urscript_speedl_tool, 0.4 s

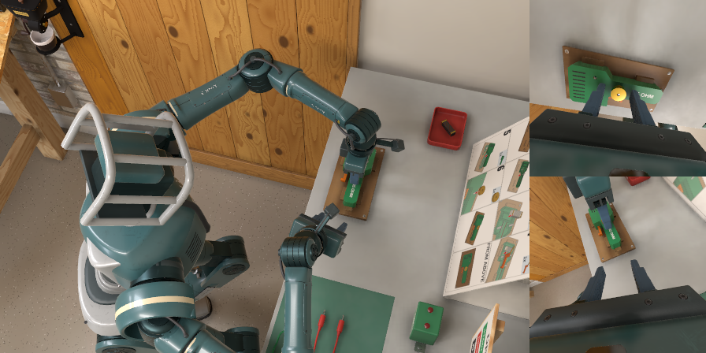R 36 1424 642, 35 70 62, 87 0 -49, 46. L 107 1477 803, -2 100 0, -32 -1 -95, 44. Base. Camera 1532, -7 88 47, 100 8 0

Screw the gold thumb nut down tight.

speedl(in_tool([0.000, 0.000, 0.000, 0.00, 0.00, 0.00]), a=5) # right
rq_move(148) # right
speedl(in_tool([0.000, 0.000, -0.025, 0.00, 0.00, 0.00]), a=5) # left
rq_move(153) # left
set_base([0.000, 0.000, 0.000])
